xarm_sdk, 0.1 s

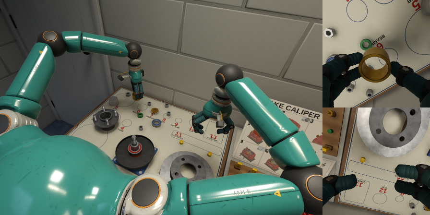R 416 -303 216, -1 0 -100, -33 94 0, 47, tips 0 -33 129, 12 31 130, -12 31 130. L 566 99 138, 1 0 -100, 65 76 0, 34, tips 0 25 145, 12 -26 146, -12 -26 146. Base. Camera -46 -302 710, 68 29 -67, 43 -90 5
right.set_servo_cartesian([416.3, -303.5, 215.5, 179.8, -0.6, -160.5])
right.set_gripper_position(316)
right.move_thumb(0.0, -32.9, 129.2)
right.move_index(11.5, 31.4, 130.2)
right.move_middle(-11.5, 31.0, 130.4)
left.set_servo_cartesian([565.9, 98.9, 138.5, 179.8, 0.5, 139.6])
left.set_gripper_position(229)
left.move_thumb(0.0, 25.2, 144.6)
left.move_index(11.5, -26.0, 146.3)
left.move_middle(-11.5, -25.7, 146.3)
base.move(0.0, 0.0, 0.0)

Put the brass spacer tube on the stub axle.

right.set_servo_cartesian([416.2, -303.5, 215.6, 179.8, -0.6, -160.5])
right.set_gripper_position(317)
right.move_thumb(0.0, -32.9, 129.1)
right.move_index(11.5, 31.0, 130.0)
right.move_middle(-11.5, 30.4, 130.0)
left.set_servo_cartesian([521.0, 74.3, 165.5, 180.2, 0.1, 134.1])
left.set_gripper_position(130)
left.move_thumb(0.0, -4.7, 130.9)
left.move_index(11.5, -0.4, 137.4)
left.move_middle(-11.5, 0.0, 137.3)
base.move(-0.2, -0.1, 0.0)
